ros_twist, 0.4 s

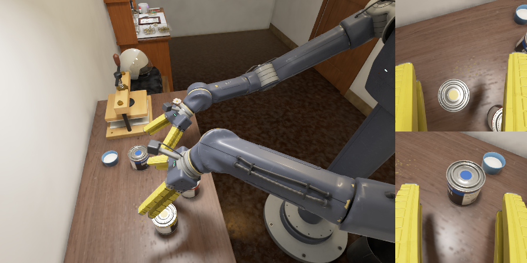R 895 -64 90, 77 38 -51, 45 -89 0, 101. L 897 169 177, 74 -11 -67, -14 -99 0, 110. Camera 804 465 684, -9 -68 -72, -99 14 -1

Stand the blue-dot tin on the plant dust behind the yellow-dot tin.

right_twist: {linear: {x: 0.098, y: 0.036, z: -0.074}, angular: {x: 0.05, y: -0.11, z: -0.21}}
right_gripper: {position: 0.100}
left_twist: {linear: {x: 0.000, y: 0.000, z: 0.000}, angular: {x: 0.00, y: 0.00, z: 0.00}}
left_gripper: {position: 0.110}
